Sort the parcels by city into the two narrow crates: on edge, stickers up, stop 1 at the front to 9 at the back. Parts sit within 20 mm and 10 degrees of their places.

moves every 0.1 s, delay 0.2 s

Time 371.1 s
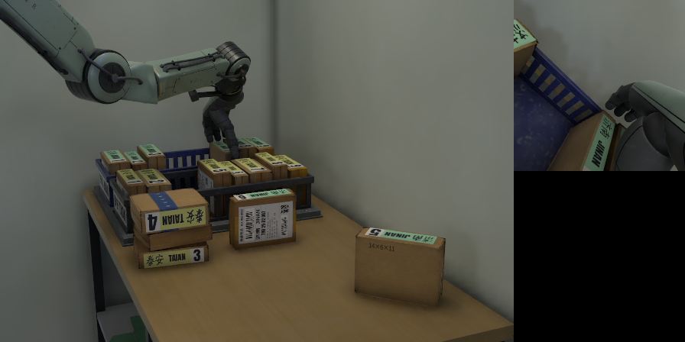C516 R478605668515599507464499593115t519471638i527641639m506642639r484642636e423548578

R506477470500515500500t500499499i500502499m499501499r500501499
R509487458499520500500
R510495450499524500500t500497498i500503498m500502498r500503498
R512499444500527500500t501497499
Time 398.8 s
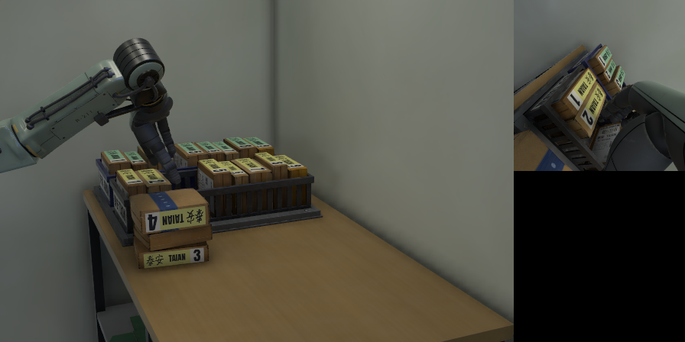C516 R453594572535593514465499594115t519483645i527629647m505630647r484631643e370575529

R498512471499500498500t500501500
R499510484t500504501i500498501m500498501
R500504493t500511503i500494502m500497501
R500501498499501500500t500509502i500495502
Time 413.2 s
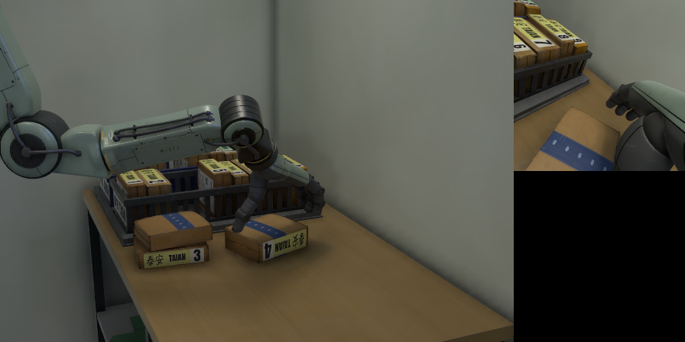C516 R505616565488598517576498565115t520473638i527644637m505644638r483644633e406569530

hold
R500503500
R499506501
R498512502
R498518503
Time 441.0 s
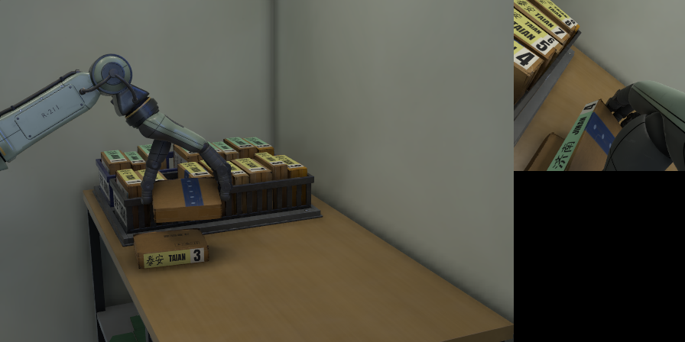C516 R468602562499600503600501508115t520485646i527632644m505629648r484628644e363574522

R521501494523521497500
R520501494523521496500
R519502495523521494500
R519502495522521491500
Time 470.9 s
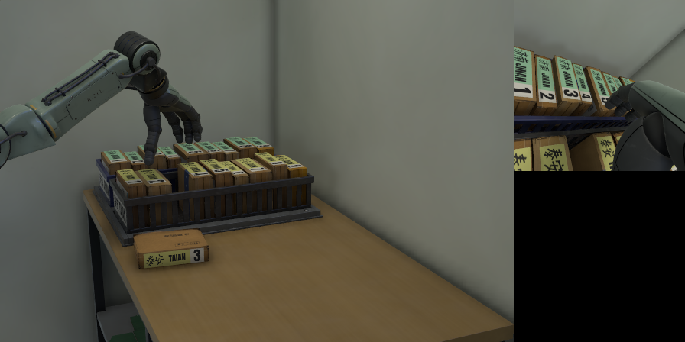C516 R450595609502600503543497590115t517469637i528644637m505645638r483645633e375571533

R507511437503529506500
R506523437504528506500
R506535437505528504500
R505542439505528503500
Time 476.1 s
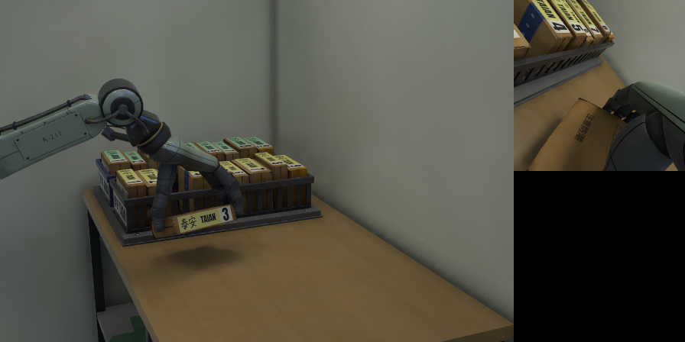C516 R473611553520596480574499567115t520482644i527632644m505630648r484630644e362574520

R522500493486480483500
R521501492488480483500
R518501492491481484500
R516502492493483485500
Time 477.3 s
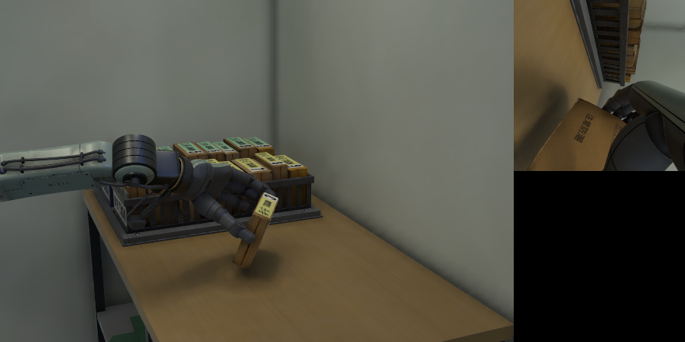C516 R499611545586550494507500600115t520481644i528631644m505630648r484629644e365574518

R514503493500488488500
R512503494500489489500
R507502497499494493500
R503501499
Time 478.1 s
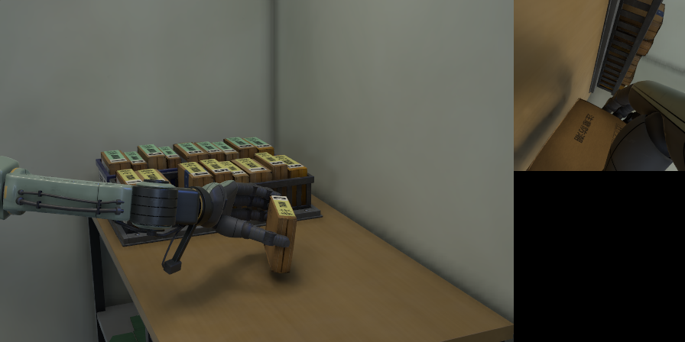C516 R506612543594532511488501599115t520481644i528631644m505630648r484629644e374573516

R499504500
R499507500499499500500
R499509500
R499508500
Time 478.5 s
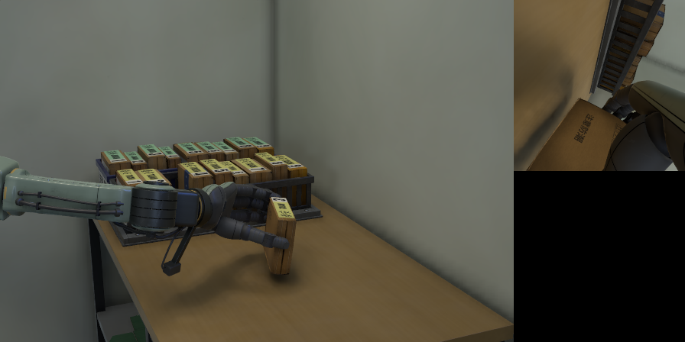C516 R506614543594532512487502599115t520481644i528631644m505630648r484629644e375573516

R499505500t498505501i500497501m500494501r500495501
Rt499502500i500499500m500498500r500498501
R499499500t500499500i500501500m500501500r500501500
R498499500t500499500i500501500
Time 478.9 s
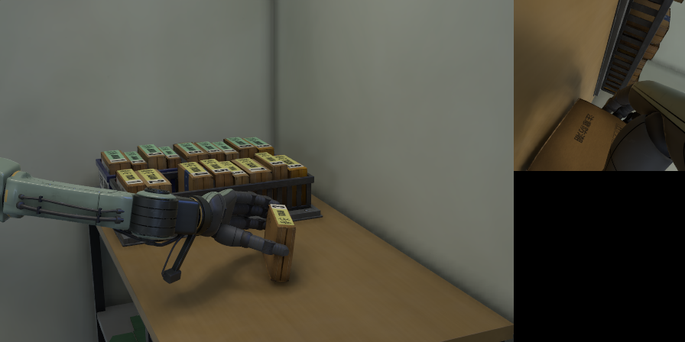C516 R506617543594532512487502599115t520481644i527632644m505630648r484629644e375573516

R498498500t499499499i500501499m500501499r500501499
R497498499
R496498499t498498498i500503497m500503497r500503498
R497499500t499493495i500508494m500507494r500508495
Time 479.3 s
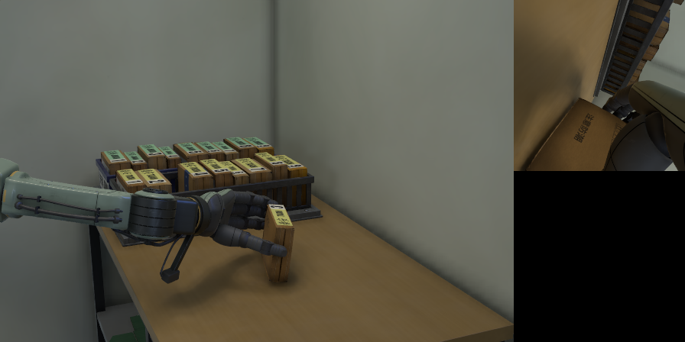C516 R505616543594532512487502599115t521479642i528634643m505632647r484631643e374573516

Rt501488493i500512491m500511491r500509493
Rt502491495i500509494m500510493
Rt499495497i500504498r500508494
R500499500
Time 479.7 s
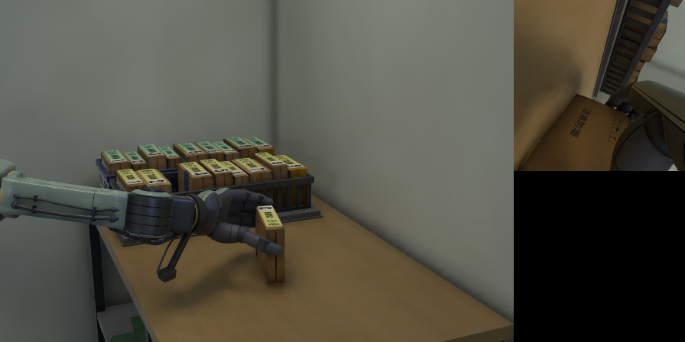C516 R504616543594532512487502599115t520469637i528645635m505642638r484640637e373573516

R500493500t499499500r500504497
R500484500i500499501
R500472501500503501500
R500464502500507503500
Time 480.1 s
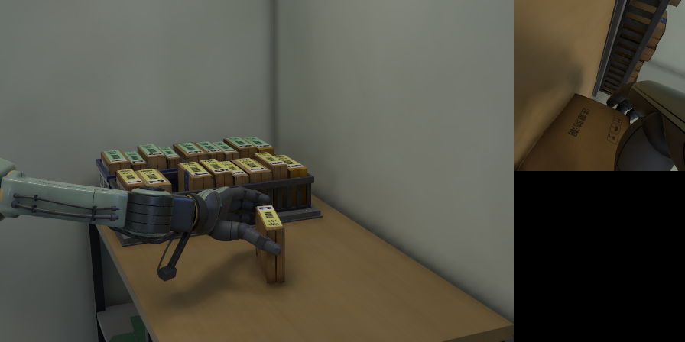C516 R504614543594532512487502599115t519467636i528645635m505645637r484646633e372573516

R500471502500512504500
R500483503500515505500
R501487504500516505500
R501491503501515505500
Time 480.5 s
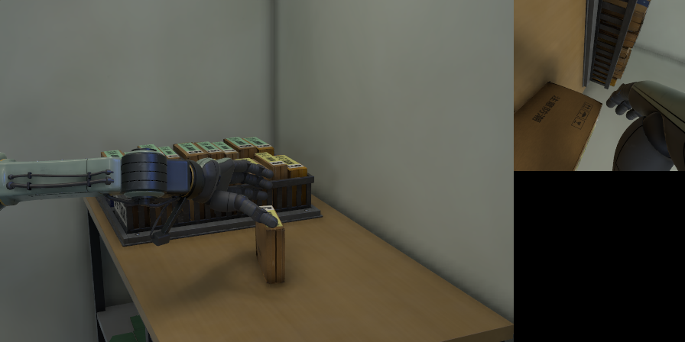C516 R504601543593537499501502600115t519467636i528644636m505645637r484646632e367574518

R501495502502514504500
R500498502502514504500
R500499503501514504500
R501500503501514504500
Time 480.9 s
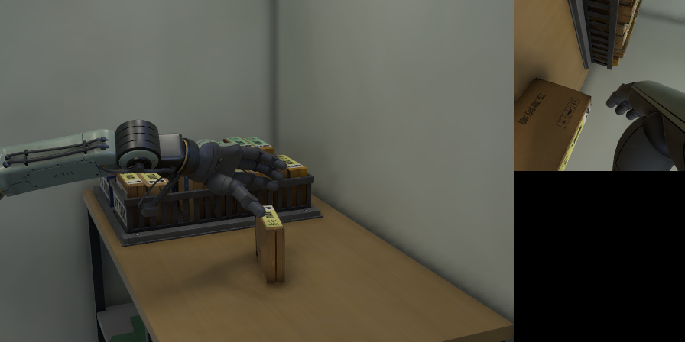C516 R505598543587544478523501597115t519467636i528644636m505645637r484646632e364574519

R502499502502514504500
R502499502503514504500
R502499502503514504500
R501499502503515505500
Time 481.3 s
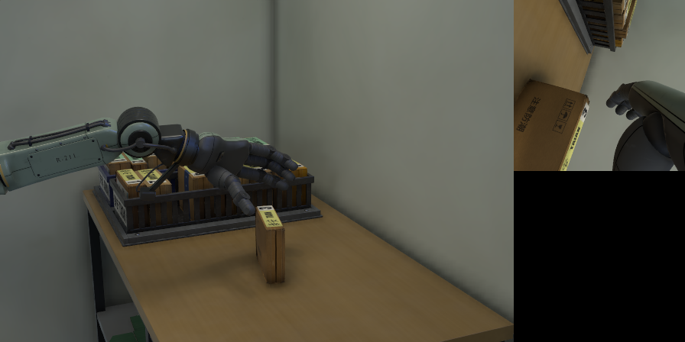C516 R505598544576551460546501589115t519467636i528644636m505645637r484646632e366574521

R502499502504517505500
R503499502504519504500
R503499502505520505500
R503499502506523505500
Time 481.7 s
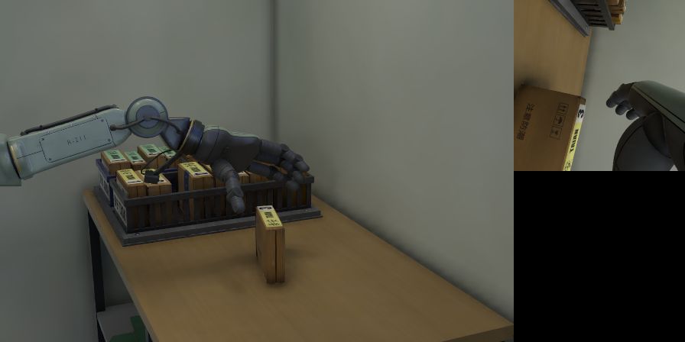C516 R505598544560558445567501574115t519467636i528644636m505645637r484646632e372573524

R504498501507527505500
R505498501509530504500
R505498501510531503500
R505498501510530503500
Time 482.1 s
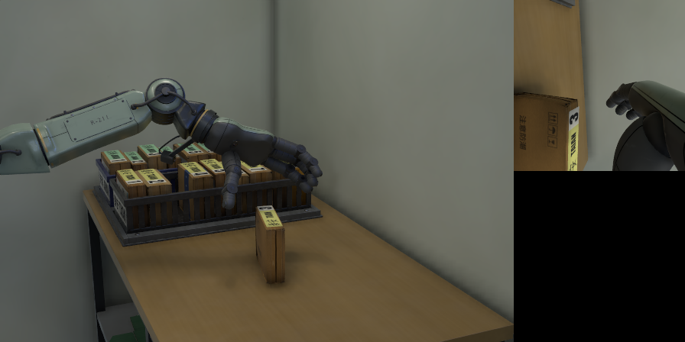C516 R505598544534567434588501547115t519467636i528644636m505645637r484646632e385569532

R504498500511530502500
R504498499511530500500
R504499499510530499500
R504499498510530498500
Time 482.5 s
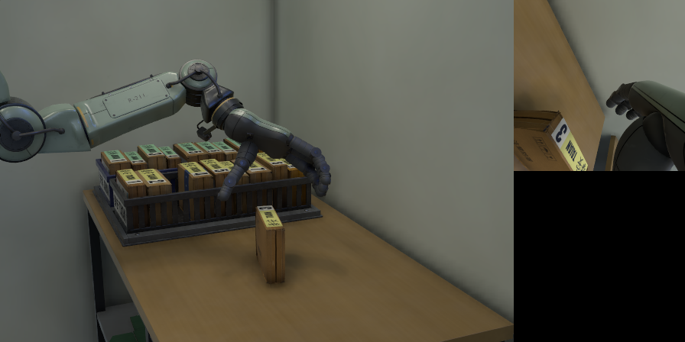C516 R506598544501578438600500501115t519467636i528644636m505645637r484646632e400561540

R503498498510530496500
R502498498509530495500
R502499498509530495500
R502499497508530493500
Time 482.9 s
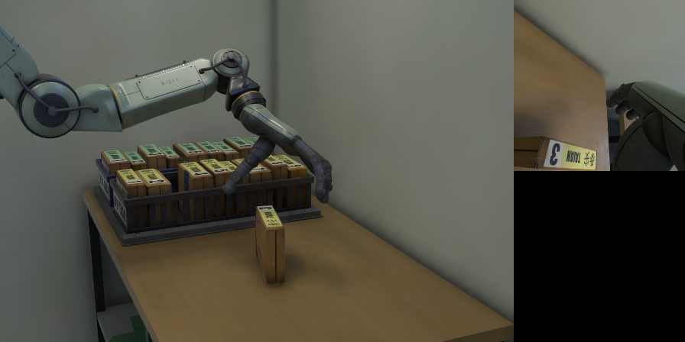C516 R506598544477588458587499450115t519467636i528644636m505645637r484646632e413552544

R501499497507530492500
R500499498506530492500
R500499498505530491500
R500502498504529491500
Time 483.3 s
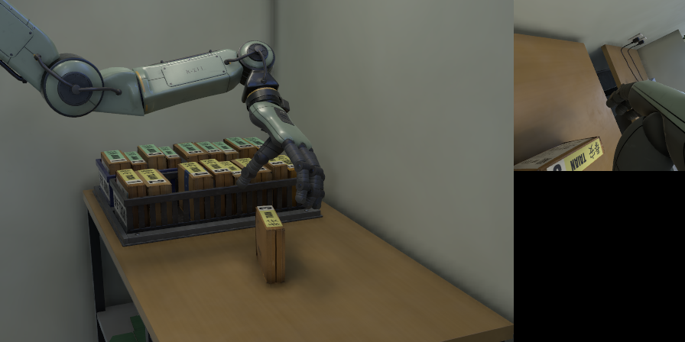C516 R506598544473595481554499416115t519467636i528644636m505645637r484646632e422544546

R500507499503527491500
R500510499502521493500
R499511499501514496500
R500507500500507498500
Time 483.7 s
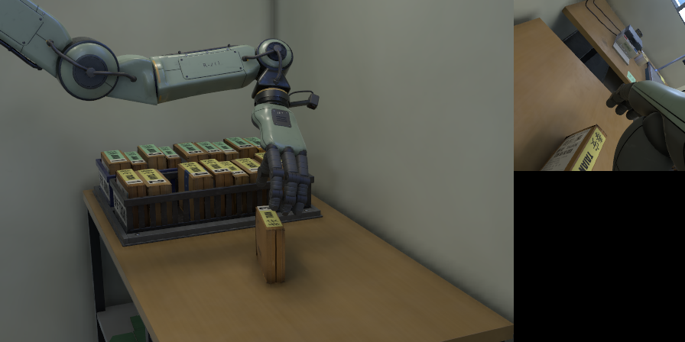C516 R507600544480598495520499402115t519467636i528644636m505645637r484646632e427538546

R500503500500502499500
R500500500
hold
hold
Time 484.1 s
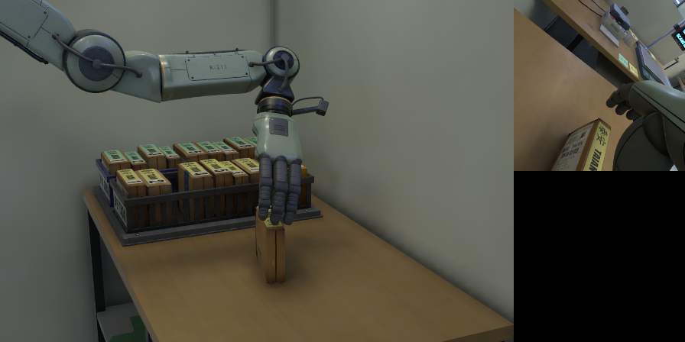C516 R507603544483599497510499401115t519467636i528644636m505645637r484646632e429537546

R499503500
R498506500500499500500
R496511500500498500500
R495515500500498500500
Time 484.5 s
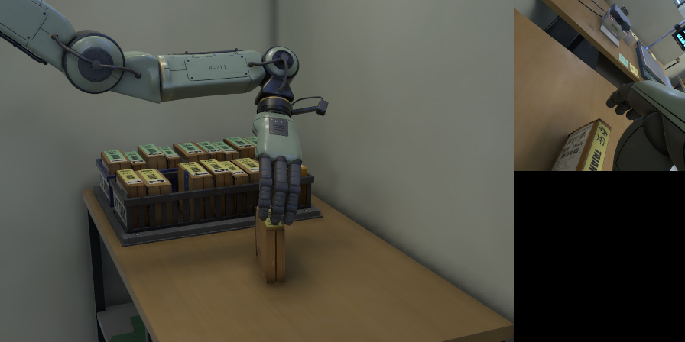C516 R506604544483598497511499401115t519467636i528644636m505645637r484646632e428538546

R496514500500498500500
R497509500500498500500
R498505500
hold
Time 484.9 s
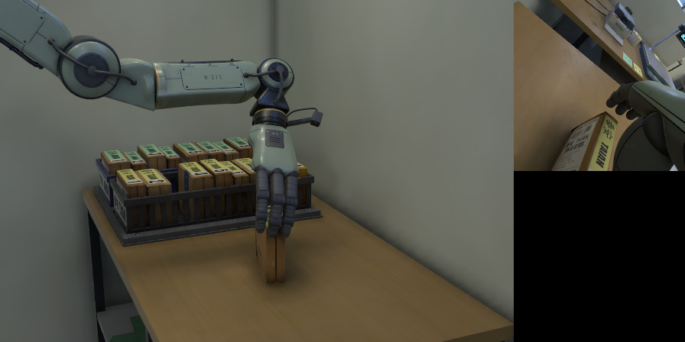C516 R504610544483598496514499401115t519467636i528644636m505645637r484646632e426540545

hold
Rt500503501i500497502m500497502r500497502
Rt500506502i500495504m500495504r500495504
Rt500505502r500495504
Rt500504503i500496504m500495504r500495504
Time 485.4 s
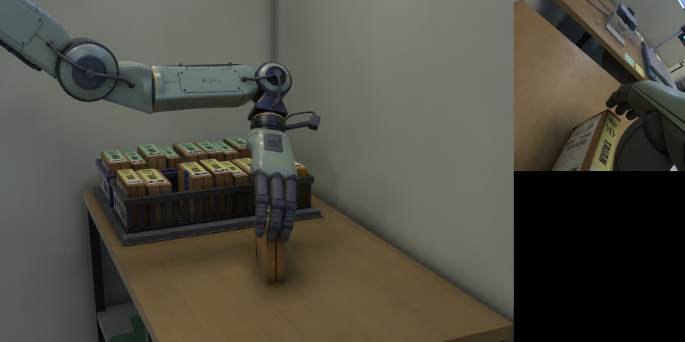C516 R504610544483598496515499401115t519471638i528641639m505641640r484642635e426541545

Rt500503503i500495504m500495504r500495504
Rt500502502i500494504m500495504r500495504
Rt500502500i500493504m500495503r500494504
Rt500503501i500499500m500494503r500494504
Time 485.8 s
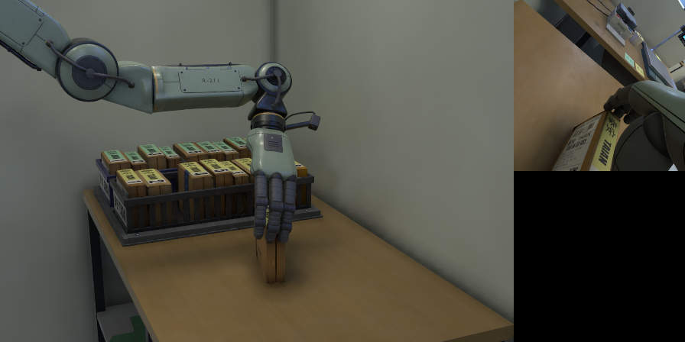C516 R504610543483598496514499401115t519474641i527636643m505636644r484637640e426541545

Rt500504502m500494503r500493503
Rm500495503r500494503
Rt501500500i500498501m500499500
Rt501505501i500495502m500498499
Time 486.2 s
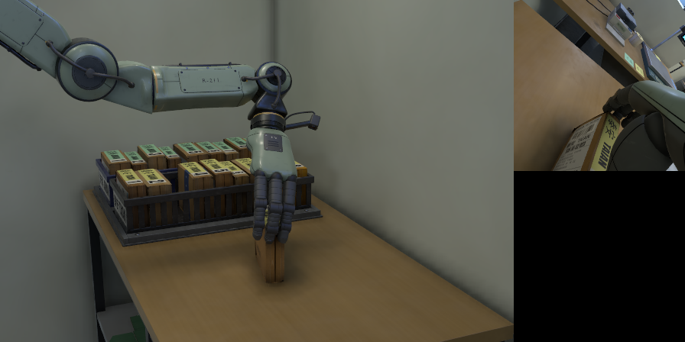C516 R504610544483598496515499401115t519477642i527635643m505631648r484628644e426541545

Rt500511503i500492503m500497500
Rt499513504i500492503m500495501
Ri500491504m500493502
Ri500490504r500499500
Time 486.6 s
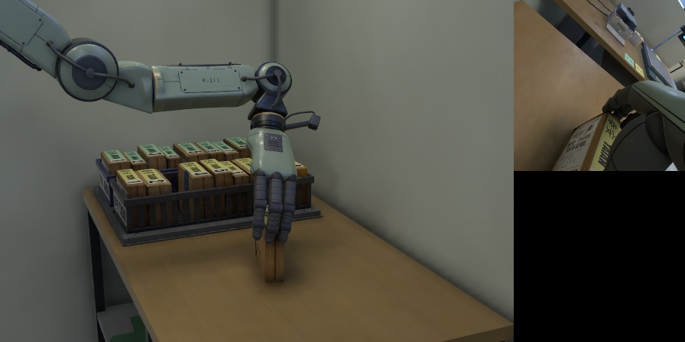C516 R504610544483598497515499401115t519482644i527633644m505632647r484627645e426541545

Rm500492502
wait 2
R500495499
R500486499
R501471500
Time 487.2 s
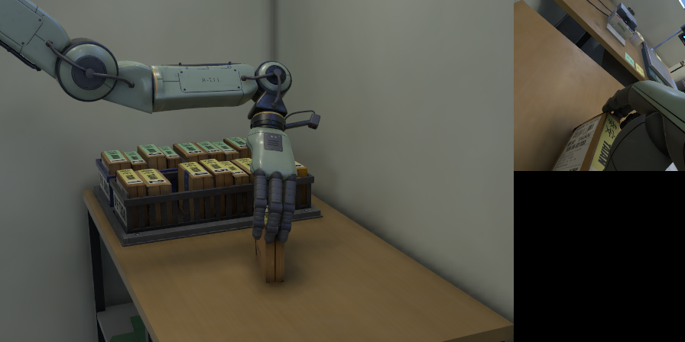C516 R504609544483598497515499401115t520483644i528634644m505631647r484626645e425541545

R501458501500498500500
R506452502500493500500t498507501i499489504m501491501
R512452504500487499500
R520453508500479499500
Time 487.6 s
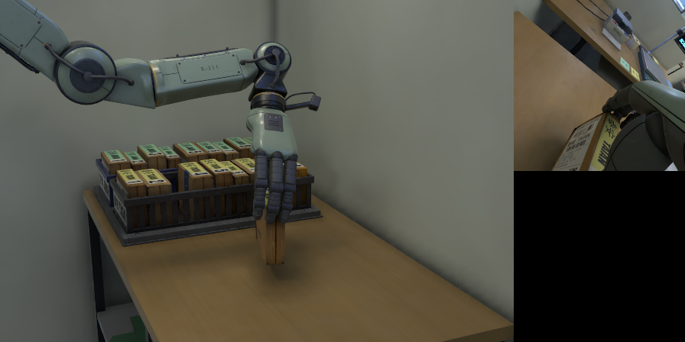C516 R505595544484599496517499401115t520483644i528634644m505631647r484626645e425542545

R525457513500472499500
R525467518501469498500
R523478522501468498500
R521490527502468498500
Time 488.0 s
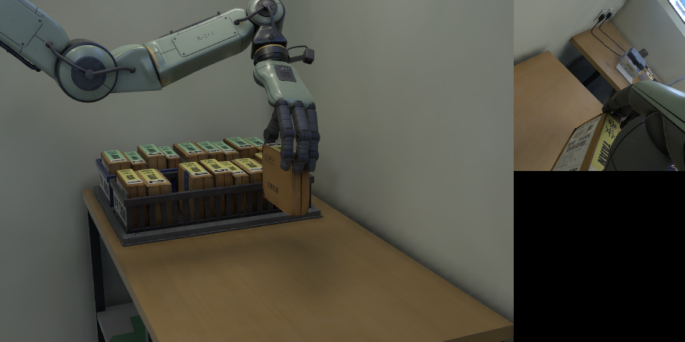C516 R516574549488599491556499417115t520483644i528633645m505631647r484626645e425541547

R518498531502469498500t497506501i500489504
R513501534502468498500
R509501537503468498500
R504501540503469499500
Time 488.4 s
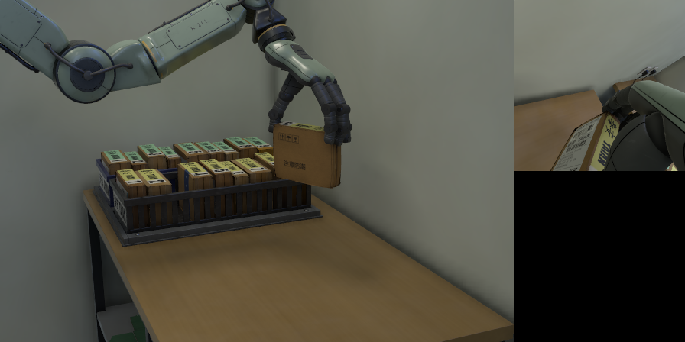C516 R524571563495599489588499453115t519483644i528633645m506631647r484626645e423543547

R499500541503469499500
R494500542504468499500
R489501542504468500500
R484502541503468500500
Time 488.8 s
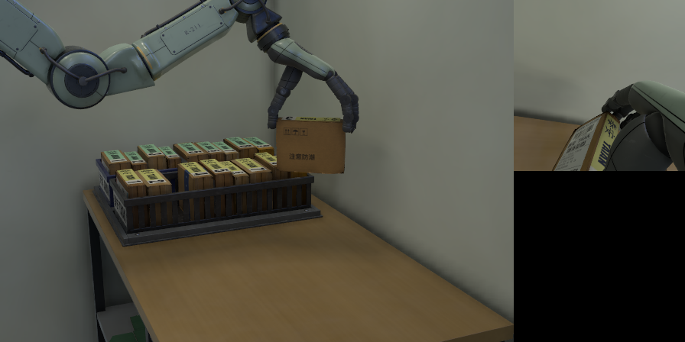C516 R524571578500600491600499494115t518482644i528633645m506631647r484626645e420545548

R479501541503468501500t500506501i499489503
R473501539504469502500
R469501536504469502500
R465502532503468502500
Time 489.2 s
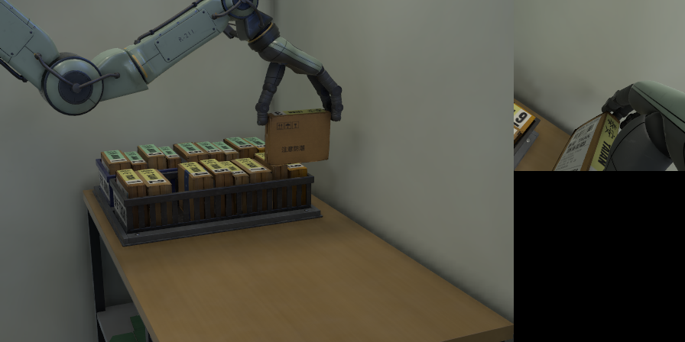C516 R516571596503600495591499542115t519482644i528632645m506631647r484626645e417548548

R461501529502468502500
R457501524502468503500
R455501520502468504500
R453501516502468504500
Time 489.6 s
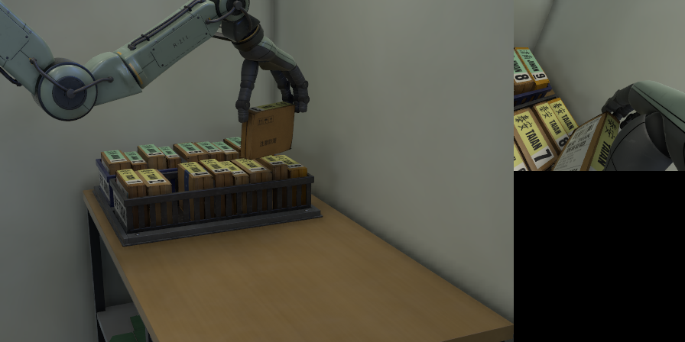C516 R500571610503600499560499580115t519482644i528631645m506630647r484626645e414550548

R452501511501469504500
R451501504501469504500
R451501499501468505500
R453505494500469505500
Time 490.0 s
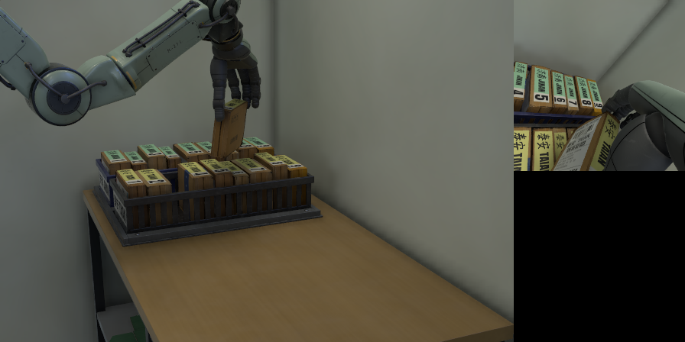C516 R479572615500600501516499599115t519482644i528631645m506630647r484626645e411552548

R457510491499472504500
R468513492499479504500
R480511494499487503500
R490507496499494502500
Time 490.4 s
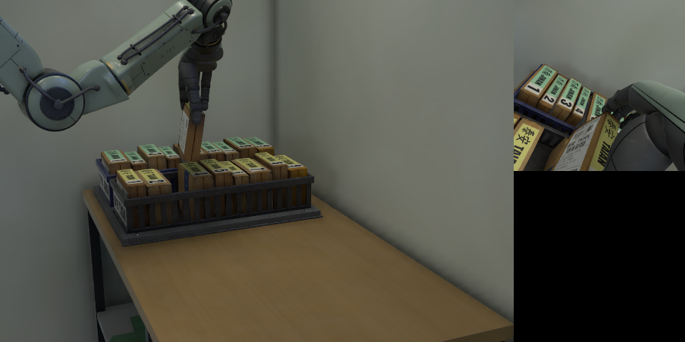C516 R460574612497600500472499596115t519482644i528631645m506630647r484626645e408555547

R497503498500498502500
hold
hold
R500500501500500502500
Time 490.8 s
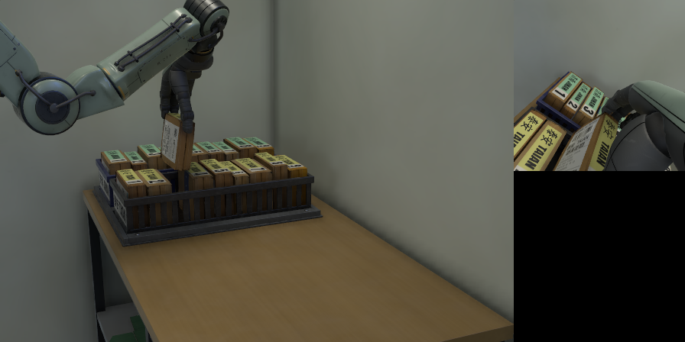C516 R457577611495600499463499593115t519482644i528631645m506630647r484626645e407555547

R500501502500500503500
R500506501500500504500
R500510501501500503500
R501510501
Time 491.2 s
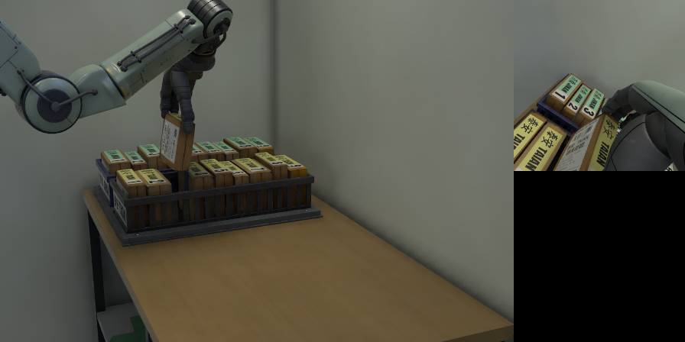C516 R457577611491600499463498593115t519482644i528631645m506630647r484626645e408554547

R501509500
R503505501i499491503m499491502
R506501502
R506499502
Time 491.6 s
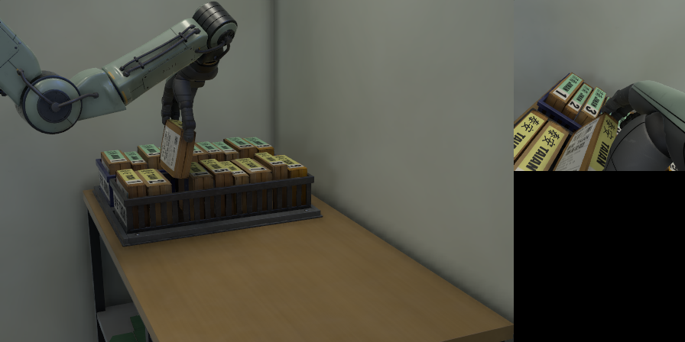C516 R457582612489599500463496593115t519482644i528631645m506630647r484626645e408555547

R503500501
R499501499501500497500
R494502498502500493500
R489504496504500489500
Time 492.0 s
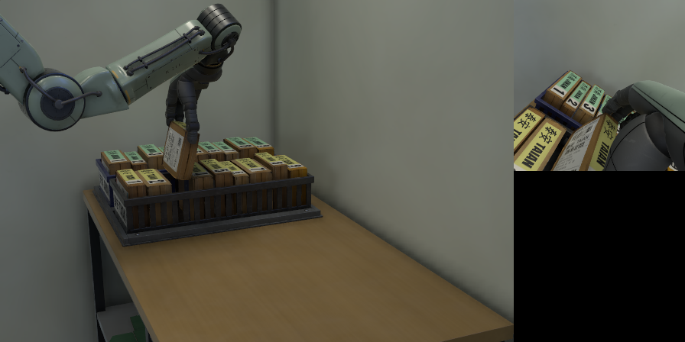C516 R459582612491600500463496593115t520482644i527631645m505630648r484626645e408554547

R486506495505500487500
R489505496504500489500
R493503498503500493500
R497501499501500497500t497506501i501491503
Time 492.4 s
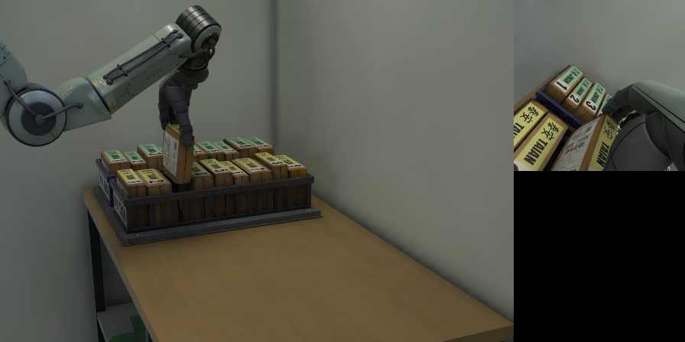C516 R455584611508599507463497593115t520482644i527631645m505630648r484626645e397562542

hold
hold
hold
R500505500
